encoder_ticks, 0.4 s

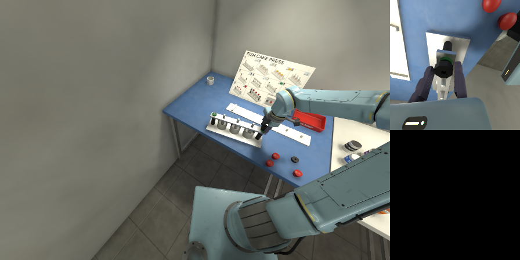R joints 69 43 76 120 -68 69 -81, 457 -108 122, 0 2 -100, -100 -9 0, 41. Torso joints 507. Camera 14 194 637, 61 8 -79, 13 -99 0
2828,2541,2912,3412,1272,2836,1125,41,507

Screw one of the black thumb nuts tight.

2839,2596,2949,3383,1203,2918,603,41,507
